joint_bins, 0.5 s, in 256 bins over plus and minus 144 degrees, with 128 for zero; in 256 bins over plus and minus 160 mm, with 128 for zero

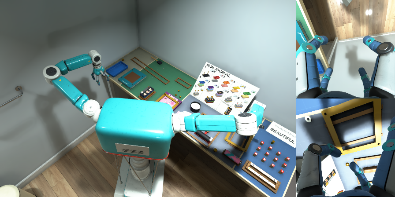R joints 54 131 -89 96 123 -61 -119, 188 -700 104, 1 0 -100, 3 100 0, 28, tips 0 -21 111, 96 0 109, 0 20 111, -96 0 109. L joints 112 87 -96 114 -67 86 -134, 403 344 208, -1 0 -100, -100 0 1, 93, tips 0 53 123, 53 0 124, 0 -53 123, -54 0 123. Torso joints 368. Base. Camera -537 -152 1194, 63 9 -77, 13 -99 -1

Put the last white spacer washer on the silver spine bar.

128 110 125 95 135 120 118 56 128 128 128 128 128 128 128 128 128 128 128 128 128 128 128 128 128 128 128 188 128 128 128 128 128 128 128 128 128 128 128 128 128 128 128 128
